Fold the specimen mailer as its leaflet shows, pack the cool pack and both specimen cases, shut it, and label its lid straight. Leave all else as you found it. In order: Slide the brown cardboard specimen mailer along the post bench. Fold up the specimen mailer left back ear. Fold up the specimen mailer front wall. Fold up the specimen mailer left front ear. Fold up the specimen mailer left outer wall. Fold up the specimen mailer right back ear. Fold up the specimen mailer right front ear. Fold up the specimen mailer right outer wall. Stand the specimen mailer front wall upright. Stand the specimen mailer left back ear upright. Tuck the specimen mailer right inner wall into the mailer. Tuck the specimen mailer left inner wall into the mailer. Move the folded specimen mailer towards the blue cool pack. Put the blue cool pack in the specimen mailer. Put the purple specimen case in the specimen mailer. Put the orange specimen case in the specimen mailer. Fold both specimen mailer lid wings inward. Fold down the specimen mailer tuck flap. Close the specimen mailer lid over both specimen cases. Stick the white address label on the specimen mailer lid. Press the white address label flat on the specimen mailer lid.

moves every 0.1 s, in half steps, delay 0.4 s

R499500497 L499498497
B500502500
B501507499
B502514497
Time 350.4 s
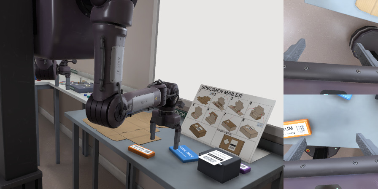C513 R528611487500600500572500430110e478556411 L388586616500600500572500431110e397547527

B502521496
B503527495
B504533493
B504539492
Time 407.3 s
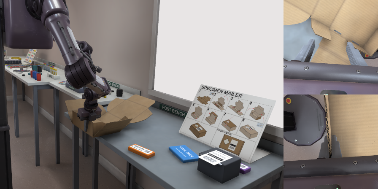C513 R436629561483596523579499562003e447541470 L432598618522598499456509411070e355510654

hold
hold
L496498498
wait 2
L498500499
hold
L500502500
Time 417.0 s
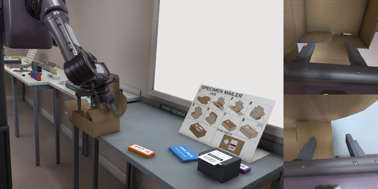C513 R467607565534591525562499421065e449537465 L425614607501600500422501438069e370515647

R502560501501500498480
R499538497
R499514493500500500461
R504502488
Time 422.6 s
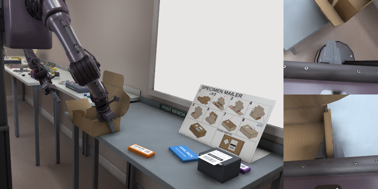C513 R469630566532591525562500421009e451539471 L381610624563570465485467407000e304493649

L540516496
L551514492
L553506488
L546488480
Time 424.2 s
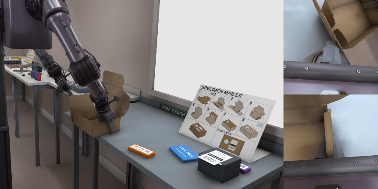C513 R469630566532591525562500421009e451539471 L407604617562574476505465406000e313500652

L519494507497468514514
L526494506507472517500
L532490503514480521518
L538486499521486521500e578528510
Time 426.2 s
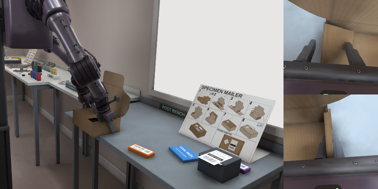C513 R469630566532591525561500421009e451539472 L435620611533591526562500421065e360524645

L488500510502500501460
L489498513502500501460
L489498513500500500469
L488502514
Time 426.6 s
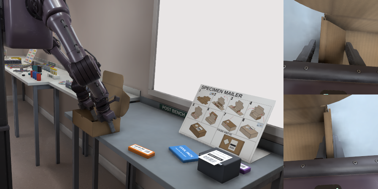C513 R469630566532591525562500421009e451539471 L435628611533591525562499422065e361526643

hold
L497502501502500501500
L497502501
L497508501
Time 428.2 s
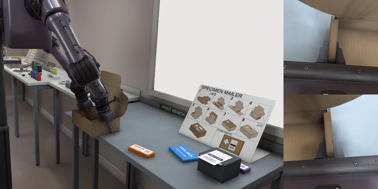C513 R469630566532591525562500421009e451539472 L432630613532591525561500421010e360525644

R499492506 L495494502
R494480517502500496500 L489480513
R482470527 L481470524
R470468537 L470468537
R464470545 L466472546e468464529
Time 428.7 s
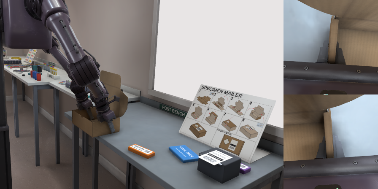C513 R469630566532591525562500421009e451539472 L432630613532591525561500421010e360526644

R461482555 L463482555e464464527
R459496560 L461494561e462468521
R461500556 L462500557e464472518
R465500547500500500500 L467500548
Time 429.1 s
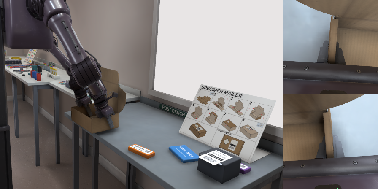C513 R466625571533591526562500421009e451540474 L429625619533591525562500421010e354522648

R472500538 L472498538503500499500
R478500527 L478498527
R487498512 L489498513
hold
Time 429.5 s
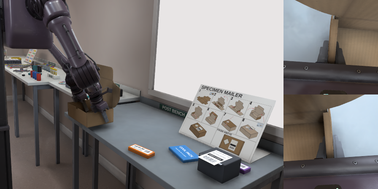C513 R457623584533591525562499421009e448544484 L421623631533591525561499421010e346514653

R499500497 L501498498
hold
hold
R498498499
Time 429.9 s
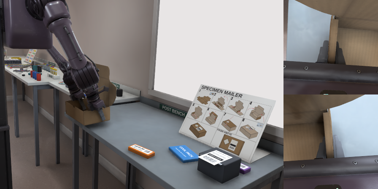C513 R453623590534591526561499421009e447546491 L416623638533591525561500421010e341511655

B501498500
B504492500
B508483500
B513474500
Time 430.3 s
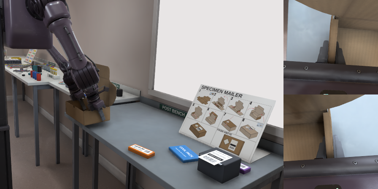C513 R453623590534591526561500421009e447546491 L416623638533591525561500421010e341511655

B517466500
B520459500
B522453500
B525448500
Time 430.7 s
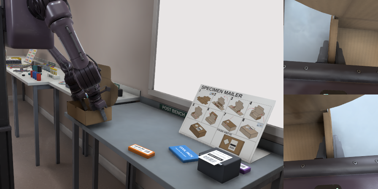C513 R457623589534590526562499421009e450546489 L420623636534591525561499421010e344511653

B527444500
B528442499
B529440499
B530439500
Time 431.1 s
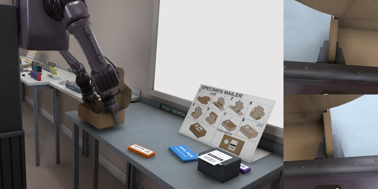C513 R479623577534591526561500421009e474546477 L443623624533591526561500421010e368511641

B529440500
B528443500
B526447500
B524451500
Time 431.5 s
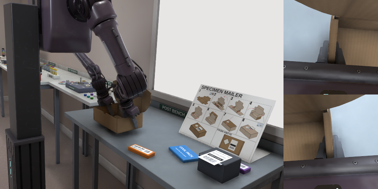C513 R502623565534591526561500421009e493546467 L466623613533591525561500421010e387511631

B521457500
B518464500
B514471500
B510479500
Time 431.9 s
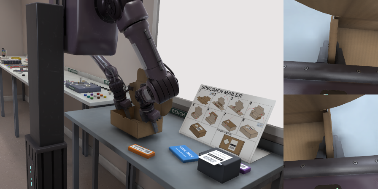C513 R527623553533591526561500421009e518546455 L491623600533591526561500421010e412511619

B506488500
hold
hold
hold
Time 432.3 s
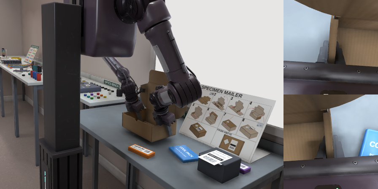C513 R542623545533591526561500421009e535546446 L506623593533591526561500421010e429511610

hold
hold
hold
L502498496
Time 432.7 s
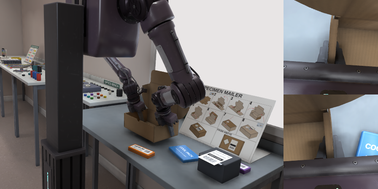C513 R544623545534591526561500421009e538546445 L507623592533591526561500421010e432511609

hold
hold
hold
R499512497 L499512497
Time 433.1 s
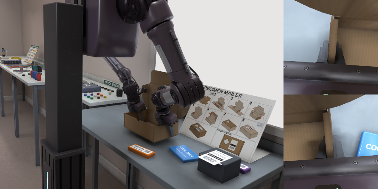C513 R544623545534591526561500421009e538546445 L507623592533591526561500421010e432511609

R501526498 L501526498
R501532498 L501530498
R499528497500500500525 L499526497500500500525
R497516496 L497516496
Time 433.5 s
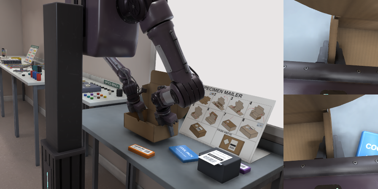C513 R544624545534591526561500421009e538546445 L507624592533591525561500421010e432512609

L497506496
hold
hold
hold
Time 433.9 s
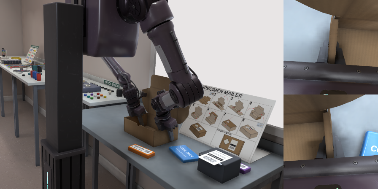C513 R544629545533591526561500421010e537547447 L508629592533591525562499421010e434514607

hold
hold
R498498495503500499500 L496498498
R492480489506498505500 L487478494496502496500
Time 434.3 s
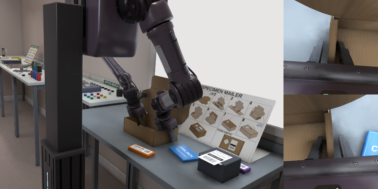C513 R544630545533591526561500421034e537547447 L508630592533591525561499421035e434515607

R484456483511496514500 L481456488487504491500
R479432480515494519500 L475432483479504489500e437448518
R474422476518494522500e479496434 L468420479474506489500e430438514
R475418474519494525500e475496438 L468416479472506488500e423438506
R479424474518492522512 L467424486473506487500e423442497
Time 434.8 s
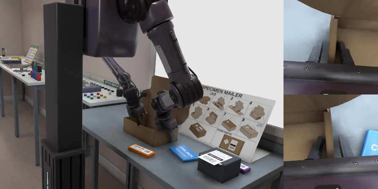C513 R543628544531591527562502421034e537547444 L506628592534591523561497421035e432514608

R497452470508480511500 L463452515484504492500
R513484464496470498524 L459484542
R522500464492466494500 L466500546
R524500465493464492520 L475500532
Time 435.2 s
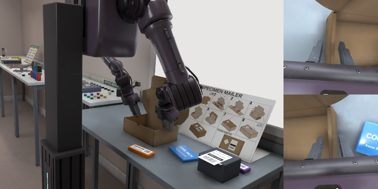C513 R538612540514590540563523426034e532546430 L500612588542591505557478421035e416501611

R521500463493464492500 L487500516500500500500
R519502462493466492512
R521506463493466492500 L499498497
R520510465493464492512
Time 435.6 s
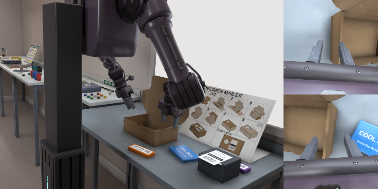C513 R539606533504590543576525440058e534543424 L492606594545589497554470422035e405493609

R521514468493464492500 L499498497
R517518471492466494511
R516522472493466492500
R513524473493466492505
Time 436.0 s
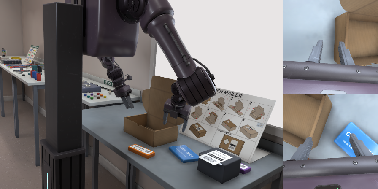C513 R544607525499592538591517462082e540538422 L490606597545589497554470422035e404493608

R513524473493466492500
R513524475493464492500
R513524475493464492500
R513524475493466492500
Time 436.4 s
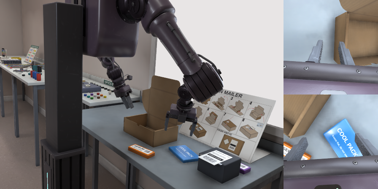C513 R548611519495595532599510487105e544535422 L490606597545589497554470422035e404493608

R513524475495466493500
R510522476495468493500
R505512485496482496500
hold
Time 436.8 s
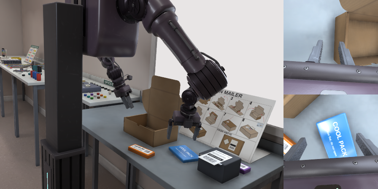C513 R552617513493597524599503517110e548533423 L490606597545589497554470422035e404493608

R498500499500500500500
hold
R499504497
R504524500
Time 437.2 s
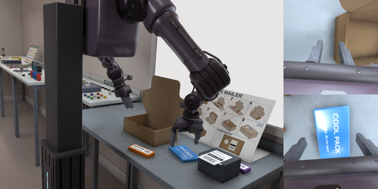C513 R554621510493598519594500534110e549532424 L490606597545589497554470422035e404493608

R508546502
R506550501
R503542499
R499524497
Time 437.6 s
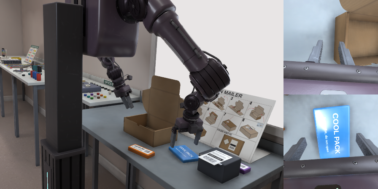C513 R554622510493598519594500534110e549533424 L490606597545589497554470422035e404493608

hold
hold
R499498497501500498474
hold
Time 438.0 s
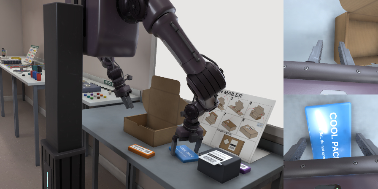C513 R555632510493598519594500534110e547535427 L490606597545589497554470422035e404493608

hold
hold
hold
hold
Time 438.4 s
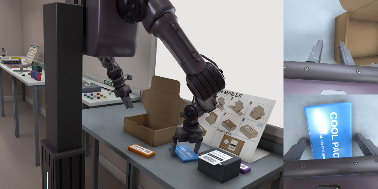C513 R555632510493598519594500534110e547536427 L490606597545589497554470422035e404493608

hold
hold
R501494498500500500493
R501472498500500500504
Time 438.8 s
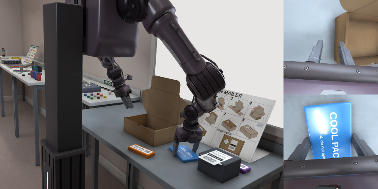C513 R555632510493598519594500534090e547536427 L490606597545589497554470422035e404493608

R500446500
R498426499
R499418497
R499426497
R499444497
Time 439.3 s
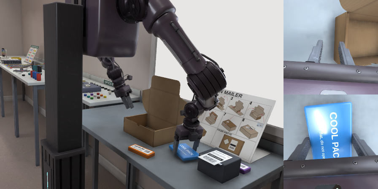C513 R555626510493598520594500534090e548534425 L491606597545589497554470422035e404493608

R499470497
hold
hold
R480482513502496501500
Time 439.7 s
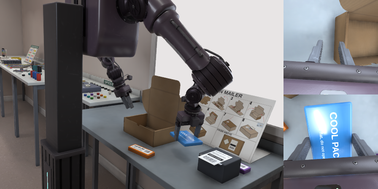C513 R555612510493598520594499534090e550531423 L490606597545589497554470422035e404493608

R461468529502490501500
R444464550502486501500
R433470567504486502500e519508565
R428480576504484502500e530498578
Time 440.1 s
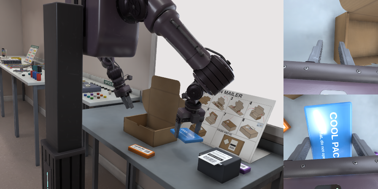C513 R555610510493598519594500535090e551530423 L490606597545589497554470422035e404493608

R432488578504484502500e526498587
R434492579503484504500e513502589
R434494579504486502500e497508590
R437498580504486502500
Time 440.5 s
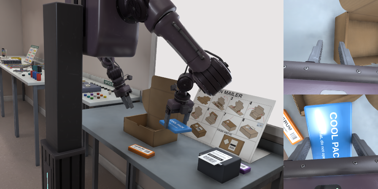C513 R542603523490597521590500544090e553532432 L490606597545589497554470422035e404493608

R444504584504486502500
R454520582502488501500
R468542573501490498500
R487570545499494497500
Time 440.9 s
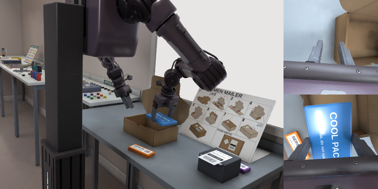C513 R527602541486597521584500554090e556533452 L491606597545589497554470422035e403493608

R502588514496498496500
R507590499496500496500
R506578496497500496500
R503556495
